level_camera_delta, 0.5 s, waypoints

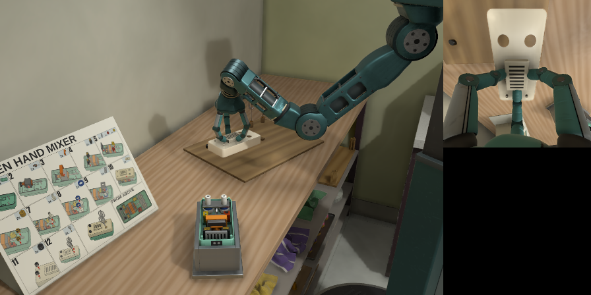R 20 562 1207, 0 100 0, 18 0 -98, 39, tips 0 -30 151, 24 14 151, -22 13 150. Base. Camera 702, -1 45 89, 100 1 0

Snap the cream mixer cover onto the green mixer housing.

R441457325501453500485t500524489i473480483m525485486 B500500500
